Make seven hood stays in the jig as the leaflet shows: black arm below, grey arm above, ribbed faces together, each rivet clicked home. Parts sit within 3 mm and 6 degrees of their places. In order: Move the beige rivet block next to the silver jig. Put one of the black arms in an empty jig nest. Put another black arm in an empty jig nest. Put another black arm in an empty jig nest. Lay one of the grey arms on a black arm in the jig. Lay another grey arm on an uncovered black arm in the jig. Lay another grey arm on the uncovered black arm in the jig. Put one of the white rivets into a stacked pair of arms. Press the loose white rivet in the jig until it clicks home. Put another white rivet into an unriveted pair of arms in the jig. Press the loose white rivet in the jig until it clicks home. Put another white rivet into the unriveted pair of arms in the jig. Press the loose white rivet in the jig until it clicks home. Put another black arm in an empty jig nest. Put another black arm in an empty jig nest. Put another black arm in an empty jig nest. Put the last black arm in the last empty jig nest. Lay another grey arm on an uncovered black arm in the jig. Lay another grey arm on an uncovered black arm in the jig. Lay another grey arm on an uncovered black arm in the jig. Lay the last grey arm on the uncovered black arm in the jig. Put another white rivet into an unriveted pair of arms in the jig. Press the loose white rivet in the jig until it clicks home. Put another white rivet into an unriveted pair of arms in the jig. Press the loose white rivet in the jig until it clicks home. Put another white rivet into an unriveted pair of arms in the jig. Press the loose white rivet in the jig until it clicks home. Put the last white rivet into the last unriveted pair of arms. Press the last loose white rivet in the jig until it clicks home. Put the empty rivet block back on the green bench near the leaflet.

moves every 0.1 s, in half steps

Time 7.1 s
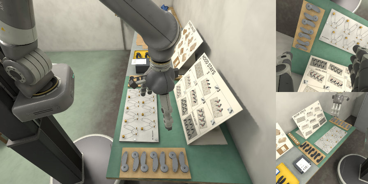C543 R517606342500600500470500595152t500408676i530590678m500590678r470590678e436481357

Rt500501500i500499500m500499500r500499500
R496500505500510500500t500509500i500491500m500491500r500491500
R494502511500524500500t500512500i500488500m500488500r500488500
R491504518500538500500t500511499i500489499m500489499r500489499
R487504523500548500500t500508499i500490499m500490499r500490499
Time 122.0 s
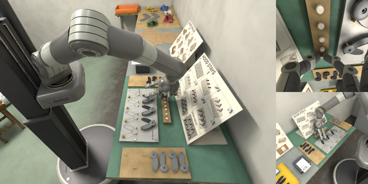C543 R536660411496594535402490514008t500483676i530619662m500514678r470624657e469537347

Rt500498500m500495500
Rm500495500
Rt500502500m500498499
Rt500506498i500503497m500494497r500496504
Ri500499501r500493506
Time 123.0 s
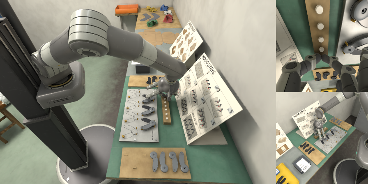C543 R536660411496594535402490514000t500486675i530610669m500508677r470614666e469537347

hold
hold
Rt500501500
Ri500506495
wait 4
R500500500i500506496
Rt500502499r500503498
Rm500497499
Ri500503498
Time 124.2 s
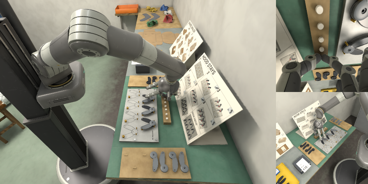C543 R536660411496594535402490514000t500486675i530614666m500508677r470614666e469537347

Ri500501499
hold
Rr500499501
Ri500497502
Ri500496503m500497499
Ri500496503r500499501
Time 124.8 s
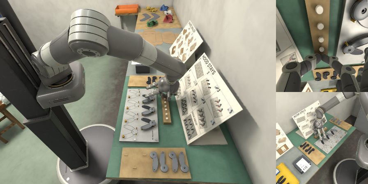C543 R536660411496594535402490514000t500486675i530612667m500508677r470614666e469537347

Ri500497502
hold
Rm500496499r500499500
Rt500502500i500498501
Rt500503499r500498501
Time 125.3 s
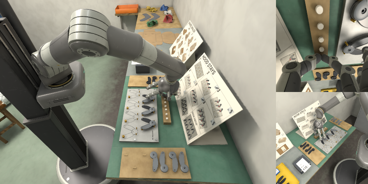C543 R536660411496594535402490514000t500486675i530609669m500507677r470612667e469537347

Ri500497502r500494504
Ri500496502m500495498r500493505
Rt500503499
hold
Ri500497502r500500499
Ri500496502r500501499
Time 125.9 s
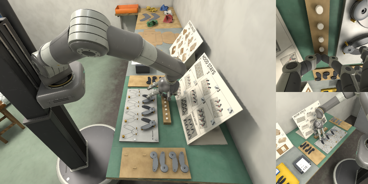C543 R536660411496594535402490514000t500487675i530603672m500507677r470605672e469537347

Rr500499500
Ri500498500r500496502
hold
Rr500496502
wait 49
Rm500496498
Rt500501500m500499500
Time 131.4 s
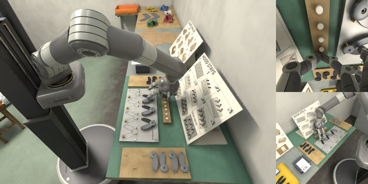C543 R536660411496594535402490514000t500487675i530600673m500507677r470600674e469537347

Rt500496500i500507496m500506500r500507496
Rt500498501i500515491m500507501r500515491
Rt500498500i500514492
Ri500513492r500512492
R500496500t500499500i500509494r500509493
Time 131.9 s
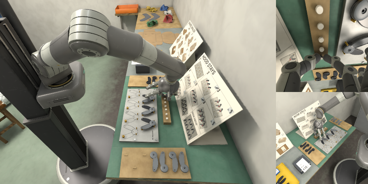C543 R536660411496594535402490514006t500484675i530616664m500513678r470615665e469537347

R500484500i500507494r500508493
R500468500497498500500i500505496m500501500r500506495
R499464504487494500500i500504497
R500470510476492499500t500496500m500504500r500502498
R500482513467490497500t500494500m500506500
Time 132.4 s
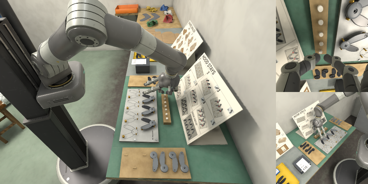C543 R536653411495597526401492512009t500483675i530624658m500515678r470624658e468530353

R500490513463488496500i500501499r500501499
R500498513467490497500
R500506510475492496500
R499508504485496496500i500502498
hold
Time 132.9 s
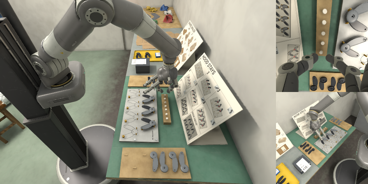C543 R536653413498600501400498505019t500478675i530623659m500520678r470625657e471523371

hold
hold
R502514501i500503497
R503528502499500502500
R503530500
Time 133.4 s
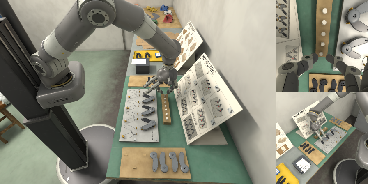C543 R537656413498600500400498505019t500478675i530623659m500520678r470625657e473525372

R500524500
R498516499
R500512500
hold
hold
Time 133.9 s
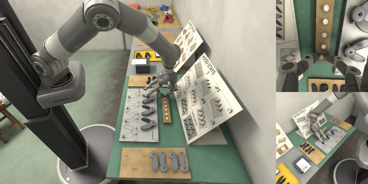C543 R537660413498600500400498505019t500478675i530622659m500520678r470625657e475528372

Rt500503500i500502498m500496500
Rt500504500m500495500
hold
Rt500504500m500495500
Rt500504500m500495500
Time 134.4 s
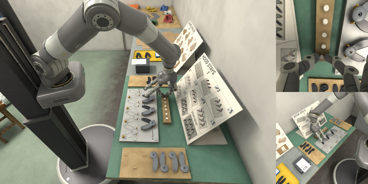C543 R537660413498600500400498505010t500482675i530621660m500515678r470625657e475528372

Rt500504500m500495500
Rt500501500m500498499
Rt500503499i500501499m500494497r500495504
Rt500503498i500496503m500493496r500493506
Rt500505498i500494505m500492497r500493506
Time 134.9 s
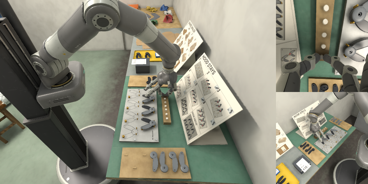C543 R537660414498600500400498505006t500483676i530619662m500512677r470621660e475528372

Ri500494504m500493498r500492506
Ri500497502r500492506
Ri500498501r500492506
Ri500501499r500492505
Rr500492505
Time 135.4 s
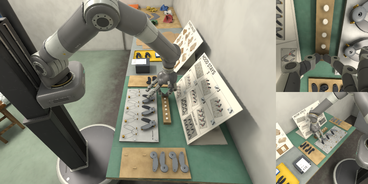C543 R537660413498600500400498505005t500484675i530607671m500512678r470610669e475528372

R500496500
R500486500r500494503
R497472500
R490458497
R475450496
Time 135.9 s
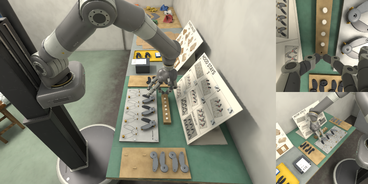C543 R536654413498600500400498505005t500484675i530606671m500512678r470601673e472524372

R445462492
R419484489
R423504488i500504497m500496498r500499500
R443516491t500502500m500497499
R470518496t500502501i500519485m500499502r500524483
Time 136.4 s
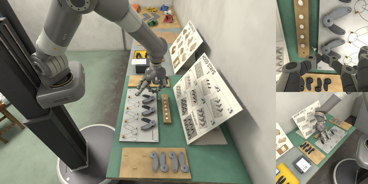C543 R519651411499600500400499505000t500487674i530606672m500507676r470600674e461513370

R488510498i500519485
Rt500503501r500520486
Rt500504500
Rt500502499i500505496m500495498r500501500
R503496500500508500500t500500499i500505496m500497498r500499501
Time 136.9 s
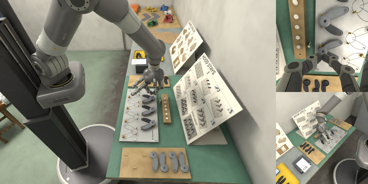C543 R517652411498600500400498505000t500488676i530621660m500508679r470625656e461514370

R504490498500520500500t500495499m500504499r500499501
R508488496500534500500t500491500m500511500
R511490496502548501500t500491500m500513500r500504497
R514494496500562503500
R518498494500576503500i500502498r500502498
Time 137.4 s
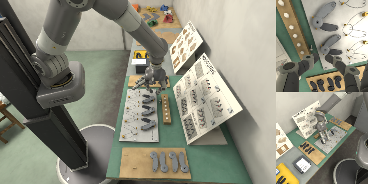C543 R520650410497600501410497542017t500479676i530623658m500519678r470624658e461512372

R519502492502584501500
R516504492503584502500
R516504492503584502500
R516508492502582501500
R515510494501572498500
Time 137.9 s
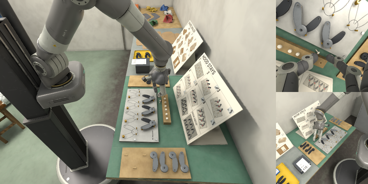C543 R524651408497600505462494592020t500477676i530623659m500521678r470625657e462512376

R512512494501558498500
R509516495503542500500
R507520498503526500500
R504516498500514500500
hold
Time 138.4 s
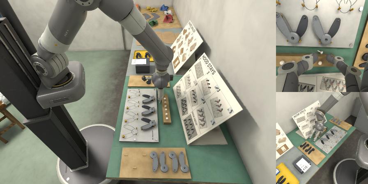C543 R527656407500600507505493600020t500477676i530623659m500521678r470625657e464514378

hold
hold
R500502500
R500518500
R500532500
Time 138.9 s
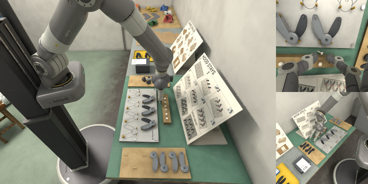C543 R527658407500600507505493600020t500477676i530623659m500521678r470625657e465515378

R500536500
R502530501
R500522500
R499518502
R500510510
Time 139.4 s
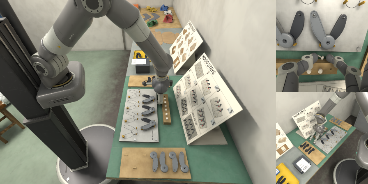C543 R527665407500600507505493600020t500477676i530623659m500521678r470625657e469519379

R501502518
R502498527
R500500528
R502500527
R503500528
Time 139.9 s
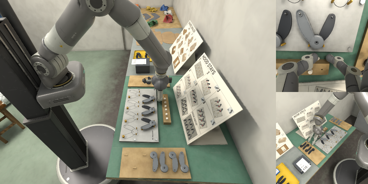C543 R528665414500600507505493600020t500477676i530623659m500521678r470625657e471520383

R503500528
R502500530
R502500527
R501500521
R500500513
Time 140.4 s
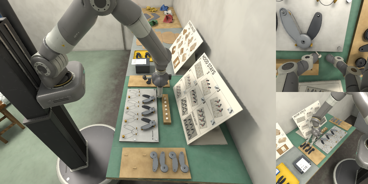C543 R528665421500600507505493600020t500477676i530623659m500521678r470625657e472520387

hold
hold
hold
R500500497500492500500t500502500i500501498m500498500r500499501
R498500496498482499500t500502499i500499500m500498499r500496503
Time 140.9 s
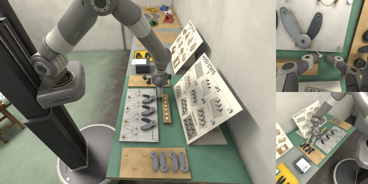C543 R528665421500600507501493600019t500478676i530621660m500520678r470624657e472520387

R498502493498480499500t500501500i500502498m500498500r500499500
R498504496497482500500t500502500i500503498m500498500r500498502
R498502499499488502500t500501500i500506495m500499500r500503498
R500500500500496500500t500502500i500503498m500498500r500498502
Rt500499500i500503497m500501500r500501499
